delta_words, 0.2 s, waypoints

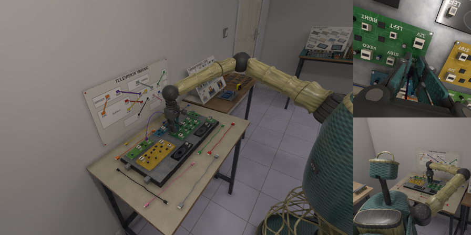R -60 643 849, 1 100 0, -60 1 -80, 14. Base. Camera 718, -4 55 83, 100 7 0

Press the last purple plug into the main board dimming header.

R right 2 up 5 near 1 close 10 B500500500
